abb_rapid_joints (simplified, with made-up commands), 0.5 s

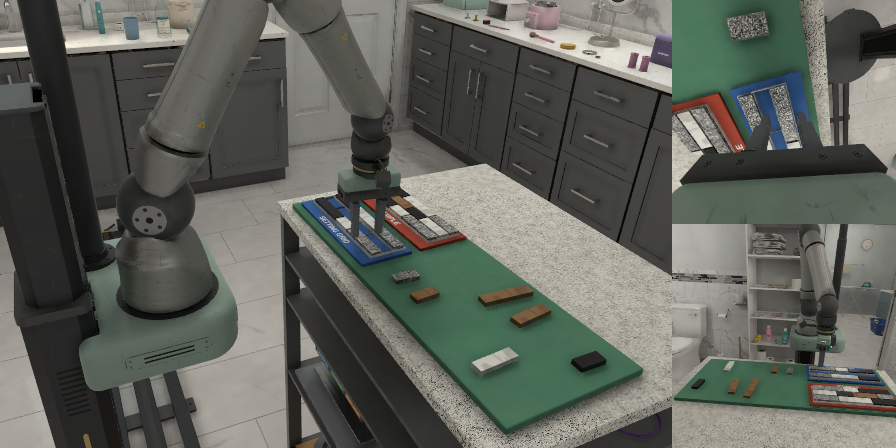R joints 21 22 30 126 -18 36 -59, 434 42 63, 0 0 -100, -99 13 0, 38. Torso joints 524. Base. Camera -64 -863 643, 38 79 -49, 91 -42 2
MoveAbsJ [20.7,21.7,30.5,126.1,-18.3,36.4,-59.4], v10, fine, tool0;
g_MoveTo 38.0;
Set_torso [523.9];
Set_base [0.0,0.0,0.0];

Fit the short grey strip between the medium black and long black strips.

MoveAbsJ [21.0,19.9,25.2,125.4,-13.7,37.2,-46.1], v80, fine, tool0;
Set_base [0.0,0.1,0.0];
